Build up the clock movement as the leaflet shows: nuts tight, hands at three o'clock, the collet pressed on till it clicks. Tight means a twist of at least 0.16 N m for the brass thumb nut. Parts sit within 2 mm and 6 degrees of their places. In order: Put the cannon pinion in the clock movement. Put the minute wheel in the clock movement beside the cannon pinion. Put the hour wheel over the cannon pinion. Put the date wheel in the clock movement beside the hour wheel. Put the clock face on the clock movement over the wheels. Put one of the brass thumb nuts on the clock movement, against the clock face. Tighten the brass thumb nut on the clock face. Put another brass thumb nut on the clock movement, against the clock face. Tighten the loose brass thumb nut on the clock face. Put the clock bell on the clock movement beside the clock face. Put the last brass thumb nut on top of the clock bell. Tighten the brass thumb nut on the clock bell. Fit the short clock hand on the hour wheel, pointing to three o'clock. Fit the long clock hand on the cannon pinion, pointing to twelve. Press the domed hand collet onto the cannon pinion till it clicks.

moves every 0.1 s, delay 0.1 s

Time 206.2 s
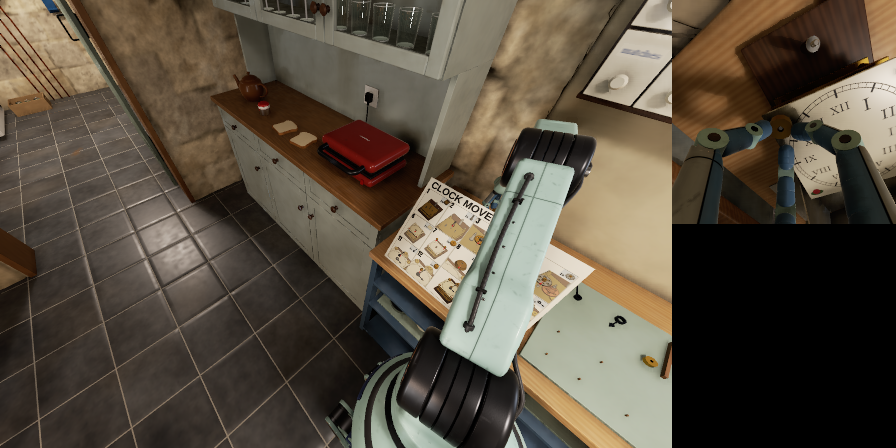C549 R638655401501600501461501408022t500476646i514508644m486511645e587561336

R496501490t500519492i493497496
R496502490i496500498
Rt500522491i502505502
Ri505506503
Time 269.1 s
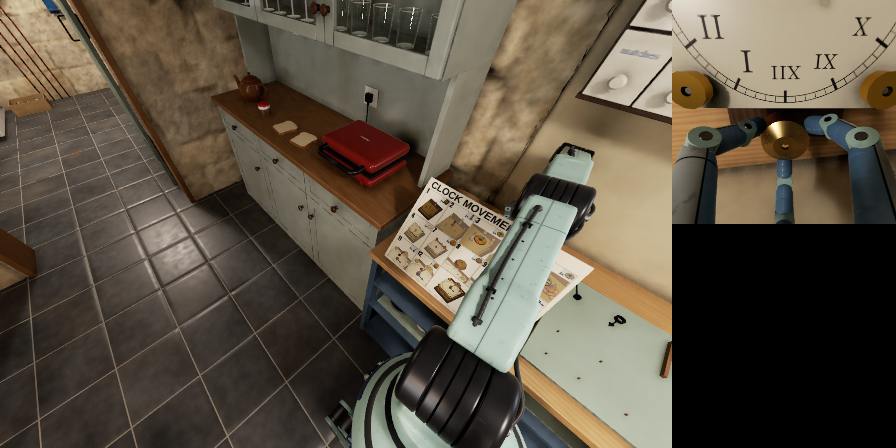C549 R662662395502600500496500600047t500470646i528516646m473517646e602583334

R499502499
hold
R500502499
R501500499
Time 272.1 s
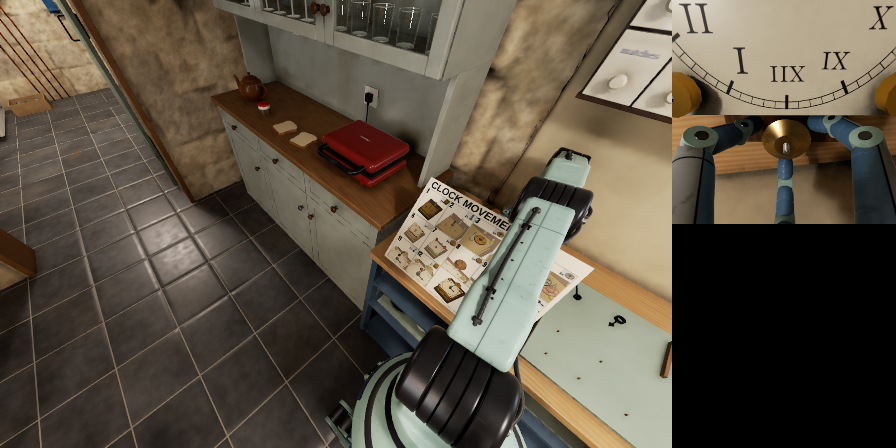C549 R662666395502600500496500600055t500466646i532519647m470519646e602585334

Rt500499500
R500494500t500498500i500500499m499499500
R500483500t500498500i500499500
R500475498m498499500
R501471495501500499500t500499500
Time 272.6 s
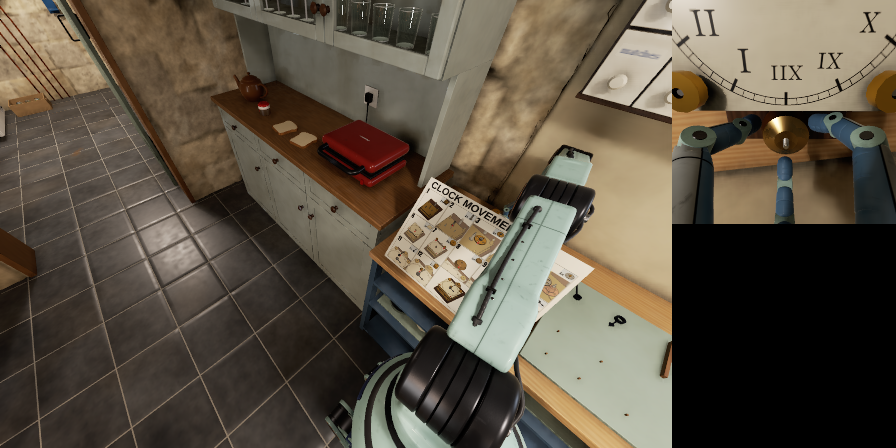C549 R662661395502600500496500600057t500464646i532519646m469519646e602581334

R505474487503501496500
R509482474505503493500
R512489463507505491500
R515495454509506489500
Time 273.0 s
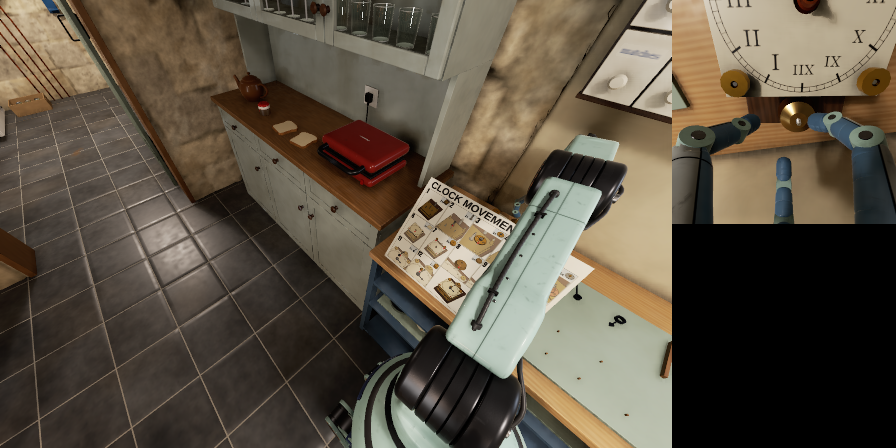C549 R666651387509599506499494600058t500463646i532518647m468518646e598559327

R516499449510506488500
R516501448509506488500
R517502449507506490500
R517503450505506492500
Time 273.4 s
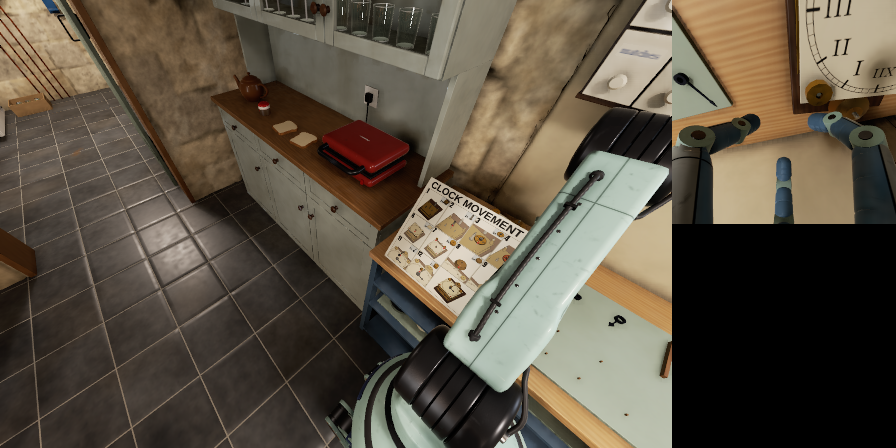C549 R673651366527594518506479598058t500463646i532518647m468518646e595542314

R517503450504506494500
R517502452503506495500
R518502451502507496500
R518502451501507497500
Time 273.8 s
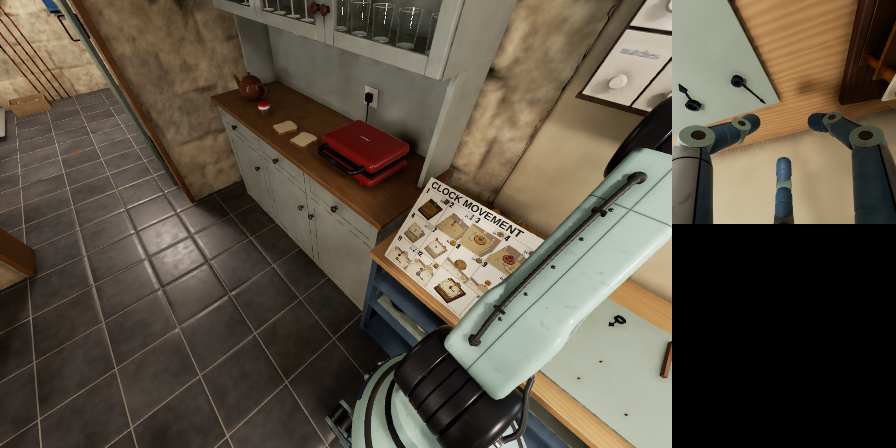C549 R681652344538590521512473595058t500463646i532518647m468518646e598537304

R518502450500506498500
R518502452498506500500
R518503451498507501500
R518504451498507502500
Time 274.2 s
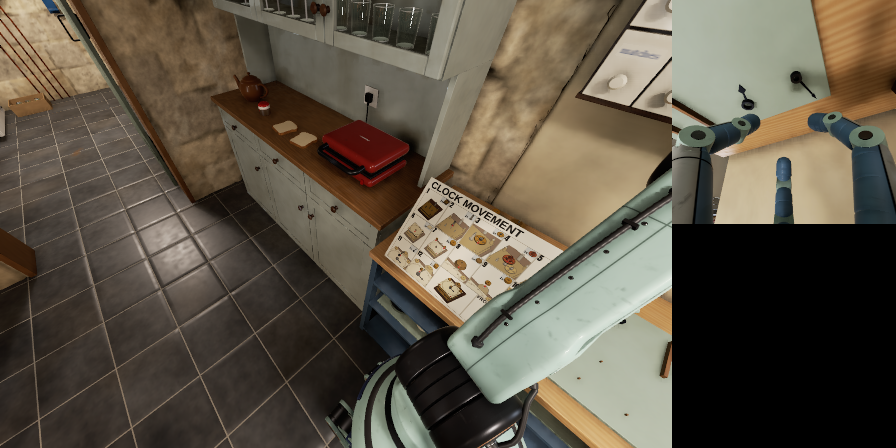C549 R690652322541590517521473594058t500463646i532518647m468518646e603536295

R518504452498506503500
R518505452498506505500
R519506452498506507500
R519507452498506509500
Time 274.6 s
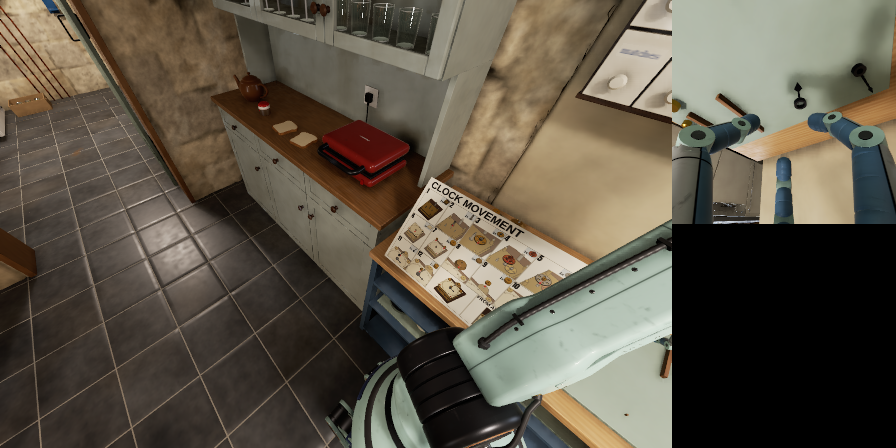C549 R698654300536592511532477592058t500463646i532518647m468518646e611540285

R519507452497506511500
R519508452497506513500
R520510453497506515500
R520510453497506516500
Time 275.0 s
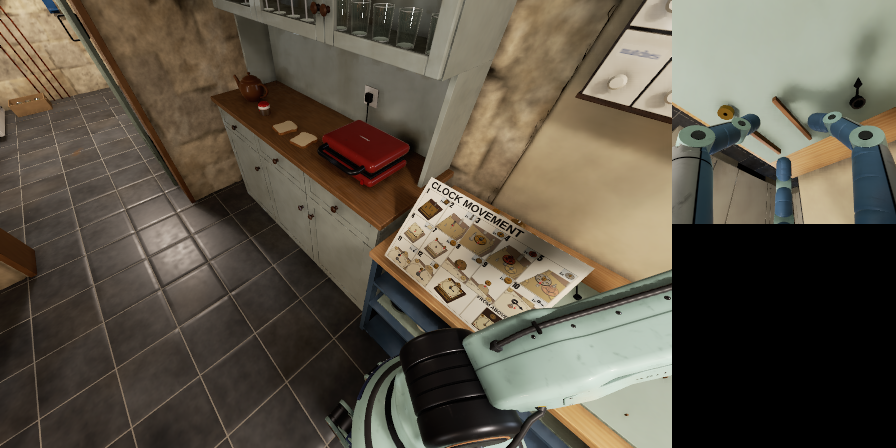C549 R706658279520598505543487589058t500463646i532518647m468518646e622552274

R518512457497506514500
R512515470497504509500
R506515484498502505500
R503508494
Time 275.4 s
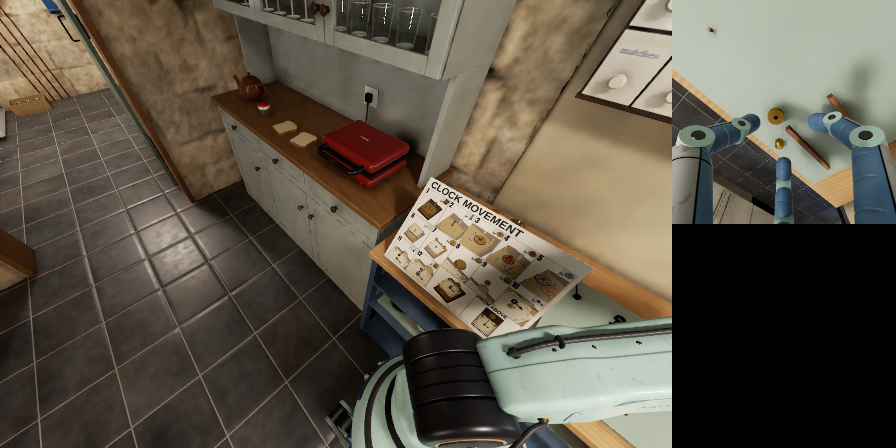C549 R711664262501600500551499586058t500463646i532518647m468518646e630569267

hold
R500500500
hold
R500503500t500509500i491496500m508496500
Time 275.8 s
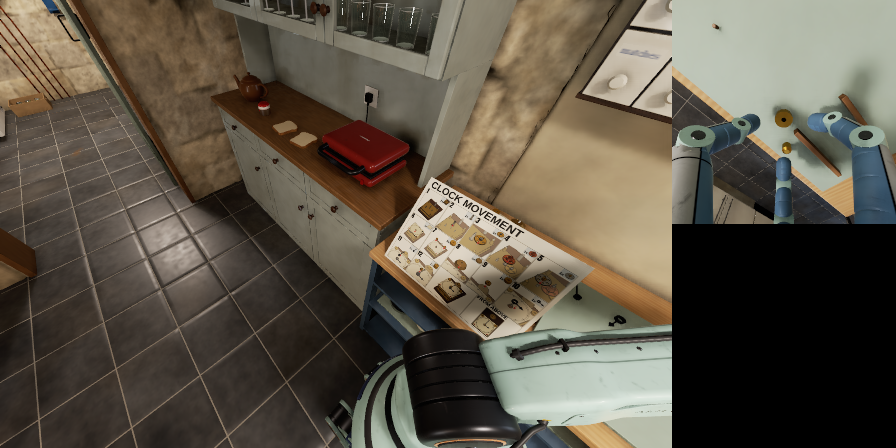C549 R712665261501600500551500586058t500463646i532518647m468518646e631570266

R499511500500500501500t500504499i494497498m505498499
R499518500t500502500i498499500m501500500
R499520500t500504500i496498500m503498500
R500517501t500503501i497498501
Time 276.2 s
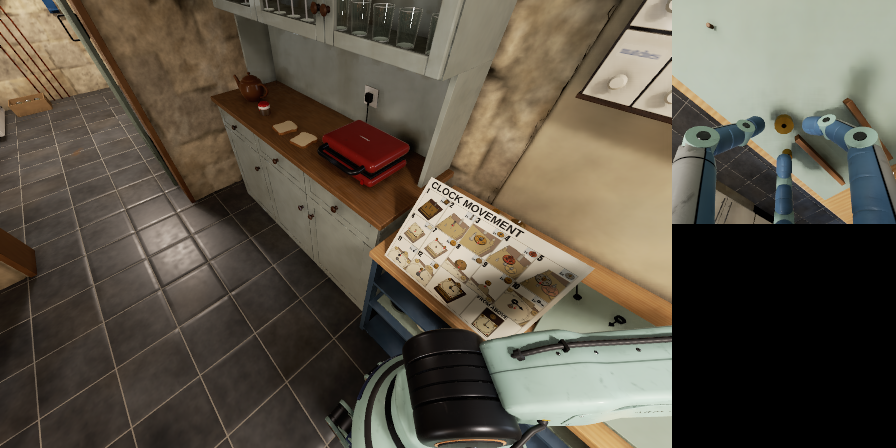C549 R711671261500600500551500586048t500468646i527516646m472517646e632574266

R500513501t500504500
R500508500t500503500i497498500m503498500
Rt500505499i494496498m505497499
R500501500t500513495i484491493m515491494
